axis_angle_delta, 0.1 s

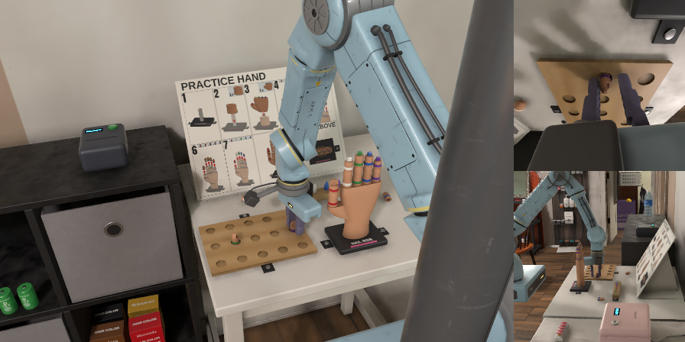R 486 88 26, 1 0 -100, -97 -23 0, 23. Base. Camera -216 359 608, 83 -23 -51, -28 -96 -3

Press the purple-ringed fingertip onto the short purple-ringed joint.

position: 0.0 0.0 -0.3; gripper: 0.9
base: 0.0 0.0 0.0
